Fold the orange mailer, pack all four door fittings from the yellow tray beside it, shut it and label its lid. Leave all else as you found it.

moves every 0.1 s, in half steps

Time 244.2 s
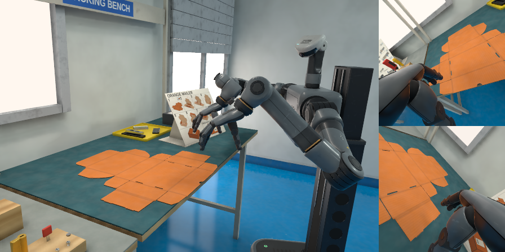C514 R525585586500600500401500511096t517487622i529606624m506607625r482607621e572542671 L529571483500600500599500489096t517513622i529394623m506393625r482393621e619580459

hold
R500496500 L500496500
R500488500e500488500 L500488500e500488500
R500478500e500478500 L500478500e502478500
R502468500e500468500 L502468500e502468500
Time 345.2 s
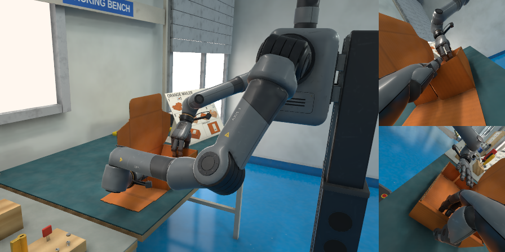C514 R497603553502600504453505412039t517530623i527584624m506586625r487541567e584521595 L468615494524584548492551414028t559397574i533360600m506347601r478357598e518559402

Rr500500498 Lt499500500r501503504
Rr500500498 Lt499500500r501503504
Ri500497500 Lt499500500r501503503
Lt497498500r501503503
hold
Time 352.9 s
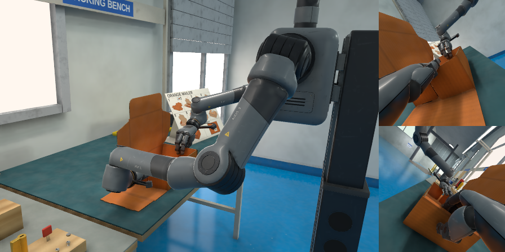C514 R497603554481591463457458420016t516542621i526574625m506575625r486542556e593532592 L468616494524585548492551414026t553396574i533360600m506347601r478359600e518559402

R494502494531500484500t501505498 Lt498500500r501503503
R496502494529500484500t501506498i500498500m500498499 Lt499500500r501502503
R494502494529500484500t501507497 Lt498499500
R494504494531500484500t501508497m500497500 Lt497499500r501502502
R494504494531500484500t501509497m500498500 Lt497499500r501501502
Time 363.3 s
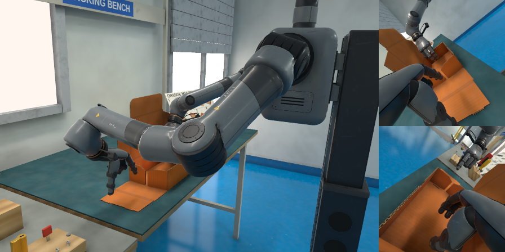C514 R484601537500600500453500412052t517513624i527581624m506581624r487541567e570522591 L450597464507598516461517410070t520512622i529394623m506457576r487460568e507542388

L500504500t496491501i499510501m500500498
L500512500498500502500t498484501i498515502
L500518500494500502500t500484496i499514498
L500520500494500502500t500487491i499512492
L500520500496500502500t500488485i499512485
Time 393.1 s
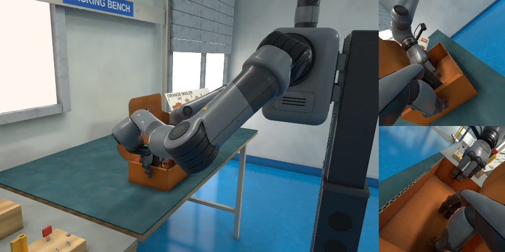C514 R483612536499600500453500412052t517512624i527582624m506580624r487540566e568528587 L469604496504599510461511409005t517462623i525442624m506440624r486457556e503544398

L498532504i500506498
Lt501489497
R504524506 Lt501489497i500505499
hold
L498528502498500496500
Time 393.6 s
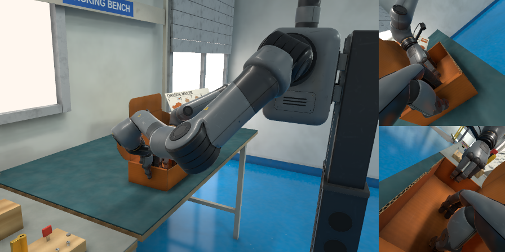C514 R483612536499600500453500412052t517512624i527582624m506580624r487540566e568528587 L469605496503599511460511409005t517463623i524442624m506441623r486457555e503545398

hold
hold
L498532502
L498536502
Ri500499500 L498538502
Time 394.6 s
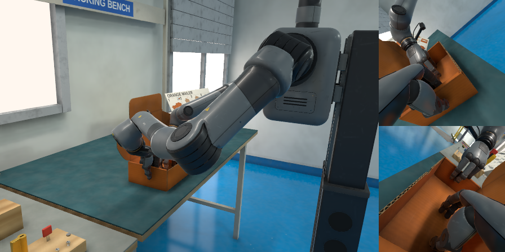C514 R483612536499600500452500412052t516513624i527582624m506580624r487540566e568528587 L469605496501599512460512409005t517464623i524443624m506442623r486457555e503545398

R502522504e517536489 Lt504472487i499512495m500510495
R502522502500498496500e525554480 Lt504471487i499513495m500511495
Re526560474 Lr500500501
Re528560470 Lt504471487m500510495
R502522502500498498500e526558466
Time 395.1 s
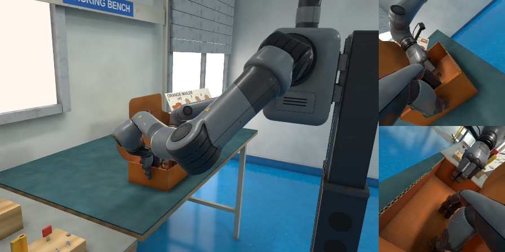C514 R483612536499600500453500412052t516512624i527582624m506579624r487540566e574540582 L469605496501599512460512409004t517463623i524443624m506442623r486457555e503545398

R500520502e523554464
R500486504e519528483 L500530500496498494500
R500440504 L500520502
R494402504m500501500r500500501 L500510504498500496500
R498396502 L500502502500500498500
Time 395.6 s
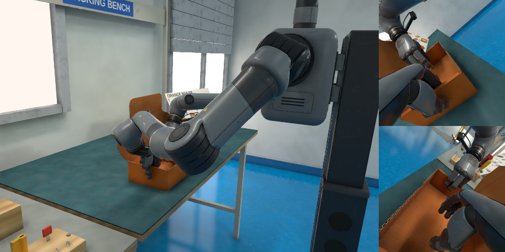C514 R483600537499600500453500412051t517513624i527581624m506580625r487540566e578544581 L469605496501599512460511409004t517463623i524443624m506442623r486457555e503545397

R500394502t500499500 L500498502
R504396506498502500500 L500500502500500500500
R525406518494512504500
R551422534491522509500 L500500498
R567436545489526511500 L490498495500496500500
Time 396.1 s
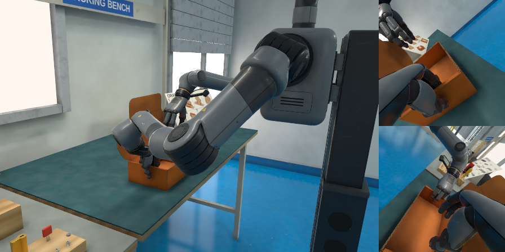C514 R490572542494600496444493418052t517512624i527581624m506581625r487540567e587536589 L469605497501599512460511409004t517462623i524442624m506441623r486457556e503545398

R574444553487530513500 L473500490500490500500
R574448555485532513500 L455502483500486500500
R572450551485532513500e632464496 L444502476500484500500
R572450549487532513500e627468481 L438502474500482500500
R574448551487532513500 L436500475500480500500
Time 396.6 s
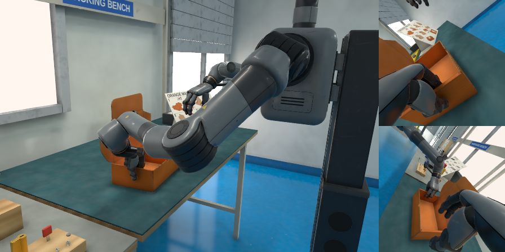C514 R510556556478597488424475440052t517512624i527581624m506581625r487540567e622527590 L455605491500599512473511404004t516462623i524443624m506441623r486457556e502544397

R574448553487530513500e621480451 L436500475500480500500
R572450553487530513500e612480442 L436502475500482500500
R561462546489526511500e594414463 L448502480500484500500
R543474533492518507500e569362487 L465502485500488500500
R528480520494514504500e539368491 L473502488500492500500
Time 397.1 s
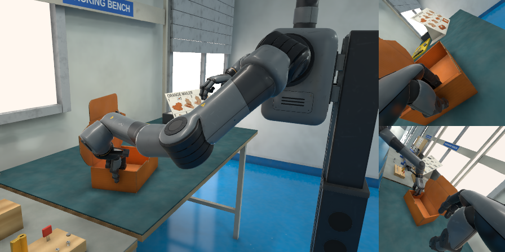C514 R526545568464592485416462461052t517512624i527581624m506581625r487540567e650509579 L441605486498599512487512401004t516462623i524443624m506441623r486457556e500542399

R523482518494512504500e527398484 L473502490500492500500e500498502
R524482520494512504500e524426476 L473502490500492500500e494494502
R519486515496508504500e519458481 L463502485500488500500
L446502480500484500500
L438502478500482500500
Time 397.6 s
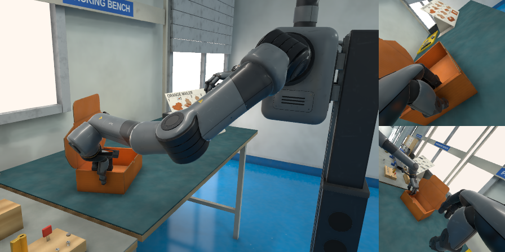C514 R531541571460590485415457469052t517512624i527581624m506581625r487540567e655492575 L430605481497599512498512401004t516462623i524443624m506441623r486457556e498541401

L438502478500482500500
L446502480500484500500
L459502481500486500500
L465502485500488500500
R500500500 L465500487500490500500
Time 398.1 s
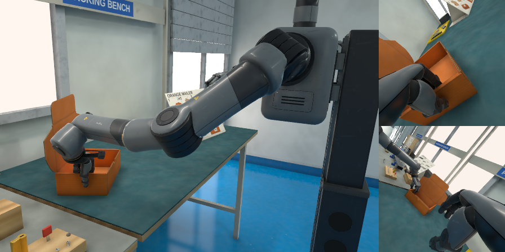C514 R531541571460591485415458468052t517512624i527581624m506581625r487540567e655492575 L417605476495599511511512401004t516462623i524443624m506441623r486457556e495539405

L475502492500492498500
L490502497
L498500498500500500500
hold
Lt505473487i499514494m500512494
hold
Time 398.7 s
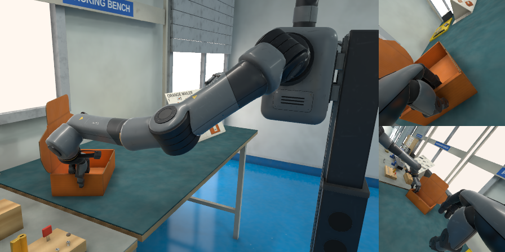C514 R530541571460591485415458469052t517512624i527581624m506581625r487540567e655492575 L415605475495599511513512402004t516462623i524442624m506441623r486457556e494538407

L500502500500502500500
L500500500500510500500
L500500500500516500500
L498500502502518500500
L498500502502516500500
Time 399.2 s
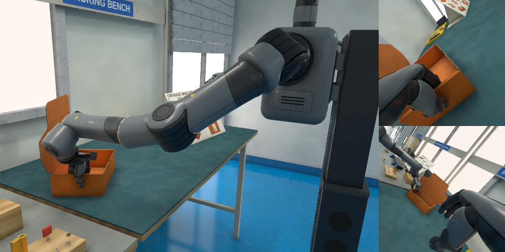C514 R530541571460591485415458468052t517512624i527581624m506581625r487540567e655492575 L415605475496599512503512401004t518462623i525441625m506442623r486457556e492537411

L500500502500510498500
hold
Lt503474488i499516493
hold
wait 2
L502500498
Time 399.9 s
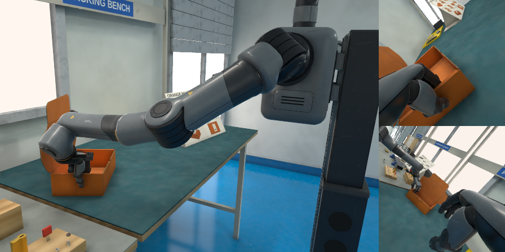C514 R530541571460591485415458468052t517512624i527581624m506581625r487540567e655492575 L415605475497599512499512401004t518462623i525441624m506442623r486457556e491536413

L504500496
hold
hold
Lt502477490i499515494m500510495
Lt501489496i499507498m500505498
Lt500501500i500499500m500499500
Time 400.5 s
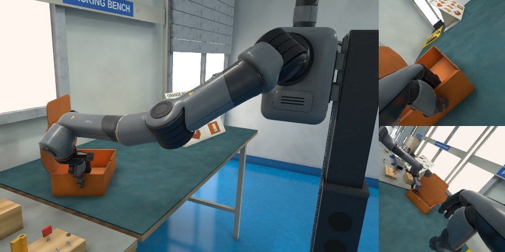C514 R530541571460591485415458469052t517512624i527581624m506581625r487540567e655492575 L415605475497599512499512401005t518462623i525441625m506442623r486457556e491537412

hold
Lt500501500i500498500m500498500
L500500500t500501500i500498500m500498500
Lt500503500i500497500m500496500
Lt499513500i501491500m500490501r500502504
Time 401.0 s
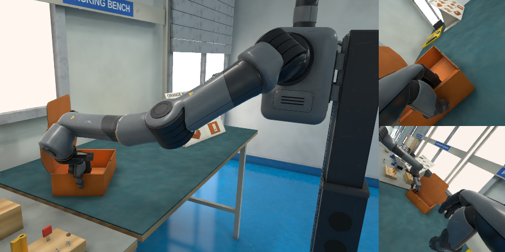C514 R530541571460591485415458468052t517512624i527581624m506581625r487540567e655492575 L415605475497599512499512401013t518466623i525436625m506437623r486457556e491536412

Lt499517500i501487500m500485501r500501505
Lt499519500i502484500m500482501r500500506
Lm500489500r500501506
Lr500501506
Lr500501506
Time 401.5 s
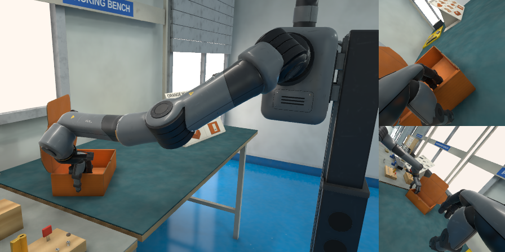C514 R530541571460591485415458468052t517512624i527581624m506581625r487540567e655492575 L415604475497599512499512401052t517487623i527419625m506419624r487460565e491536412

Lr500500505
Lr500500504
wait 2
R500500502 L500506502
L500504502
L500480502r500499502
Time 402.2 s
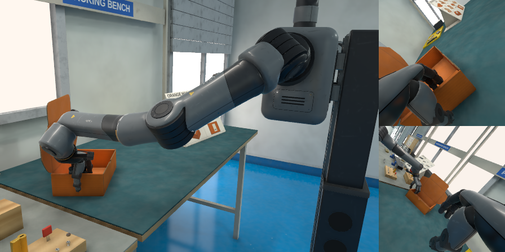C514 R531541571460591485415458468052t517512624i527581624m506581625r487540567e655492575 L415604475497599512499512401053t517487623i527419625m506419624r487460569e491536412

L500446500r500499501
R498500500 L502422498r500500498
R500500498 L505416492
L514426473498496500500e508476439
L528440448496490498500r500500499
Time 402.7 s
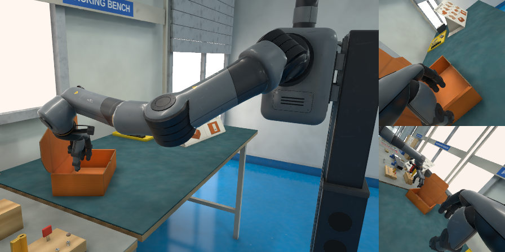C514 R530542572460591485415458469052t517512624i527581624m506581625r487540567e655492575 L417584471496599510501510401053t517487623i527419625m506419624r487460567e492532401

L541456429496486496500
L546466418496484496500
L548474414496484496500
L548474414496486496500
L548474414496484496500
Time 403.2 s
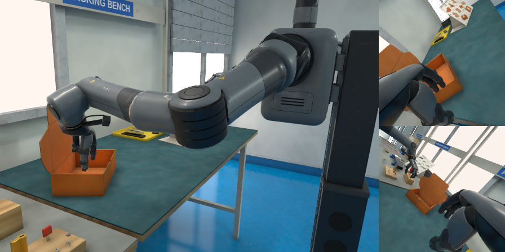C514 R530541571460591485415458468052t517512624i527581624m506581625r487540567e655493575 L430575448497600506516506402053t517487623i527419625m506419624r487460567e505524376

L548476414496484496500
L548476414496484496500
Re500488500 L546474416496484496500
L546474416496484496500
L546474416496484496500e573470463
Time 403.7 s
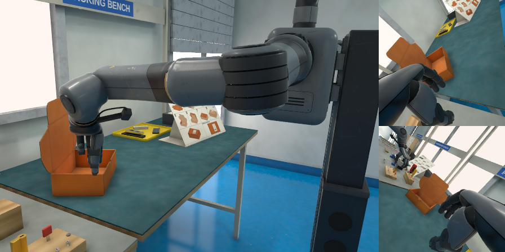C514 R530541571460591485415458468052t517512624i527581624m506581625r487540567e655491575 L444568426499600501531502405053t517487623i527419625m506419624r487460567e523506359

L534480439496490496500
L512492471
hold
hold
hold
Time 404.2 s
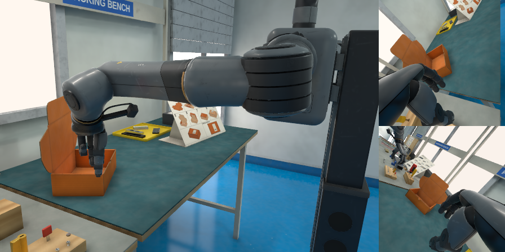C514 R530541571460591485415458469052t517512624i527581624m506581625r487540567e655492575 L446566420500600500534500406053t517487623i527419625m506419624r487460567e530506356

hold
L502498498
L502500498
hold
L500500500
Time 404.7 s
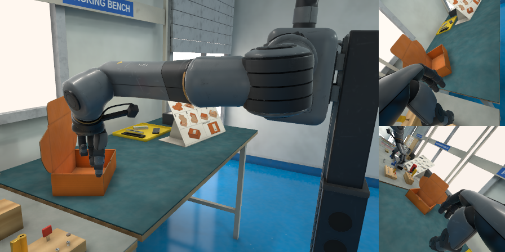C514 R530541571460591485415458468052t517512624i527581624m506581625r487540567e655492575 L447566420500600500534500406053t517487623i527419625m506419624r487460567e531506356

hold
hold
B500500498
B500500493
B500500483
B500500471
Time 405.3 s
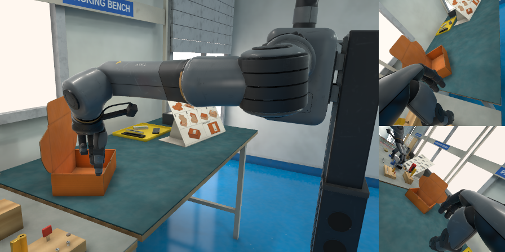C514 R532541572460591486414458470052t517512624i527581624m506581625r487540567e657492574 L446566423500600500532500405053t517487623i527419625m506419624r487460567e528506357

R502500502 L500500502 B500500459
L500500504 B500500451
R502500502 B500500443
R502500502 B500500437
R502500502500502500500 B500500431
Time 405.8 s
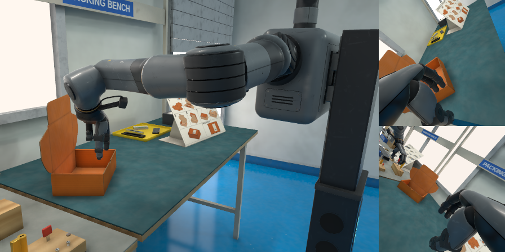C514 R551541581458591493411458485052t517512624i527581624m506581625r487540567e676492559 L440566448500600500516500401053t517487623i527419625m506419624r487460567e508506372

L500498502 B500500427
B500500423
B500500421
B500500420
B500500422
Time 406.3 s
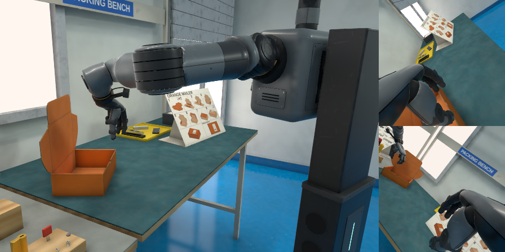C514 R589541589458591507411458515052t517512624i527581624m506581625r487540567e699492531 L442566498500600500484500401053t517487623i527419625m506419624r487460567e484506401

B500500426
B500500431
B500500436
B500500443
L500500498 B500500451
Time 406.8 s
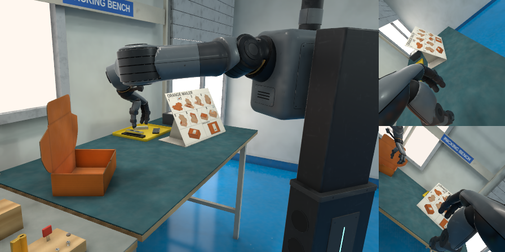C514 R620541586461591517417458537052t517512624i527581624m506581625r487540567e712492502 L455566535500600500459500409053t517487623i527419625m506419624r487460567e470506431

R498500500 B500500461
L498500498 B500500471
B500500481
R498500498 L498500498 B500500491
R496500498 B504500499
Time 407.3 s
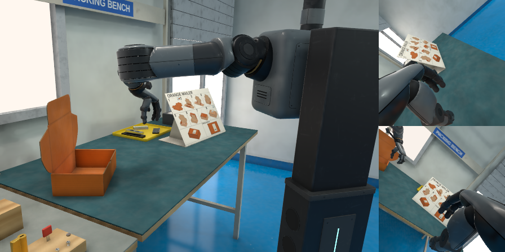C514 R632541583463591521421458545052t517512624i527581624m506581625r487540567e715491490 L462566549500600500450500413053t517487623i527419625m506419624r487460567e467506444

R498498500 B512500502
L498502502 B521500501
B531500501
B540500501
B547500501
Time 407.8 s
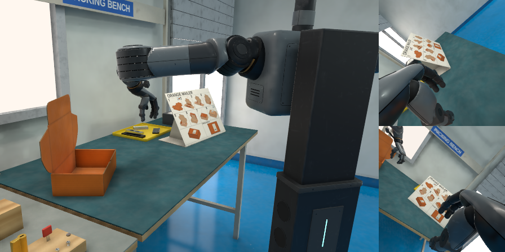C514 R627541595463591521421458545052t517512624i527581624m506581625r487540567e711491503 L458566561500600500451500413053t517487623i527419625m506419624r487460567e464506456

R498502504 B553500501
B559500501
B564500501
B566500501
B568500501
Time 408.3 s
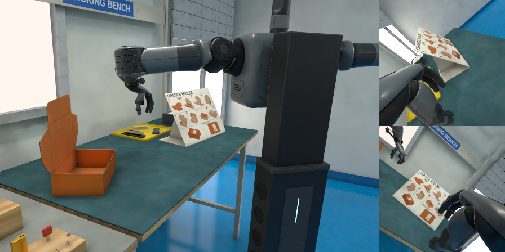C514 R618541628463591521421458545052t517512624i527581624m506581625r487540567e702491535 L448566592500600500451500413053t517487623i527419625m506419624r487460567e455506487

B568500501
B566500501
B562500501
B557500501
B552500501
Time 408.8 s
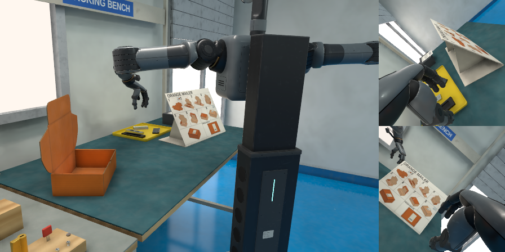C514 R607542662463591520421458544052t517512624i527581624m506581625r487540567e692491570 L438566626500600500451500413053t517487623i527419625m506419624r487460567e445506521

B546500501
B538500501
B529500500
B519500500
B510500500
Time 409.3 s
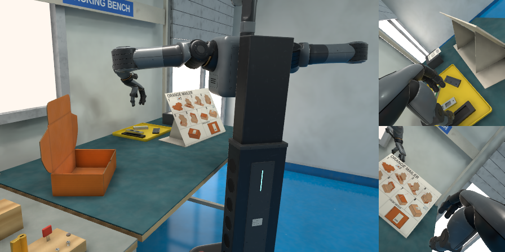C514 R602542681463591520421458544052t517512624i527581624m506581625r487540567e686491588 L432566645500600500451500413053t517487623i527419625m506419624r487460567e440506539

hold
hold
hold
hold
hold
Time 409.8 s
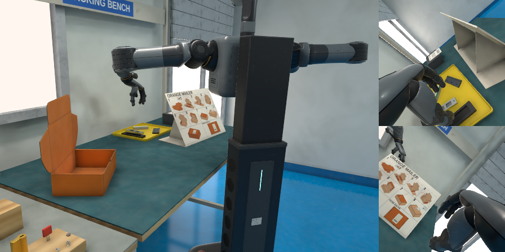C514 R602541681463591521421458544052t517512624i527581624m506581625r487540567e686491589 L432566644500600500451500413053t517487623i527419625m506419624r487460567e439506539

hold
Lt500503501i500496501m500506498
Lt500511501i501488501m500521488
Lt500519500i502481500m500532470
Lt501520498i502482498m500528458
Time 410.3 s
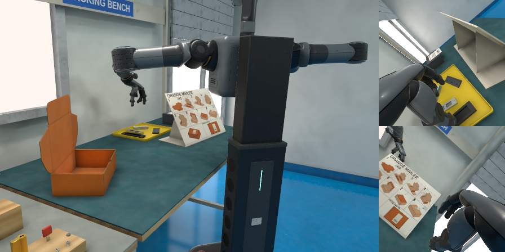C514 R602541681463591521421458544052t517512624i527581624m506581625r487540567e686491589 L432566644500600500451500413059t516498624i528405626m506442609r487460567e439506539

Lt500514498i501489498m500515467
hold
Lt500503499m500501494
hold
hold
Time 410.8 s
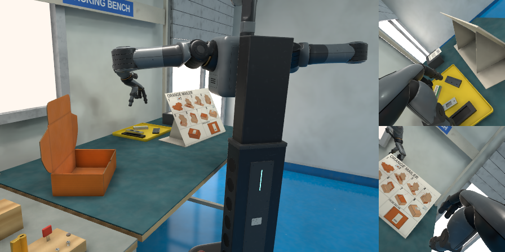C514 R602541681463591521421458544052t517512624i527581624m506581625r487540567e686491589 L432566645500600500451500413071t517513622i529395624m506456575r487460567e439506539

hold
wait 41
R500502500 L500502500
R500512500e500512500 L500512500e500512500
R500528500e500530500 L500528500e500530500
R500544500e500540500 L500544500e500542500
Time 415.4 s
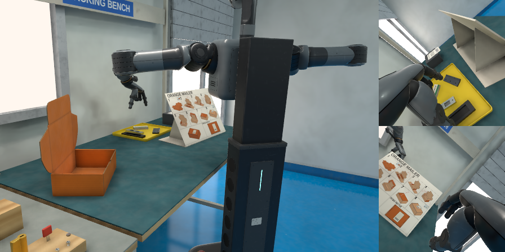C514 R602546681463591520421458544052t517512624i527581624m506581625r487540567e686494589 L432570645500600500451500413071t517513622i529395624m506456575r487460567e439509539

R500550500e500544502 L500550500e500544500
R500548500e500542502 L500548500e500542500
R500540500e500540500 L500540500e500540500
R500526500e500540496 L500526500e500538500
hold
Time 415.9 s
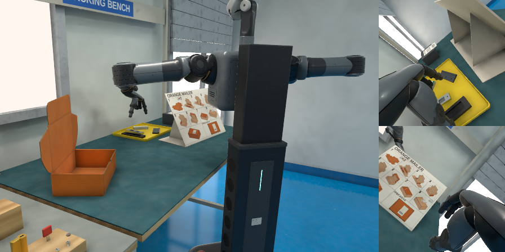C514 R602556681463591521421458544052t517512624i527581624m506581625r487540567e686506589 L432581645500600500451500413071t517513622i529395624m506456575r487460567e439521539

hold
R500500500
hold
hold
hold
L486512533t500491502i499506501
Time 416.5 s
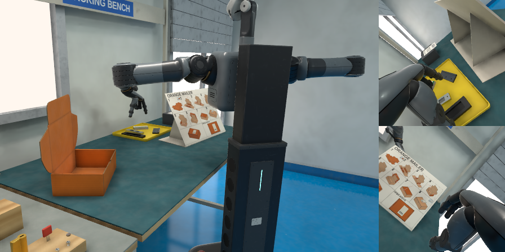C514 R602556681463591520421458544052t517512624i527581624m506581625r487540567e686506589 L432581645500600500451500413071t517513622i529395624m506456575r487460567e439521539

L471524568t500485502i499512501
R500502502 L462526583500502500500t500484498i499515499
L464526585t500487493i499512494
L468526583t500488486i499512487
L468524579t500489487i499512486
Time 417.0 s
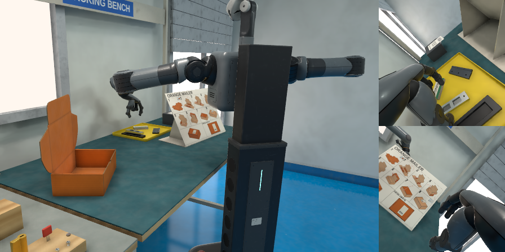C514 R602556681463591521421458544052t517512624i527581624m506581625r487540567e686506589 L423588665501600499451500413038t517490616i527417618m506456575r487460567e436531562

L468524581502502502500t500494496i500505497
L469524576t501493499i500507499m500500498r500500498
L481516547t500498498i500503498m500500499r500501500
L495506516500500502500i500500496r500500501
Li500499498m500500501r500500501
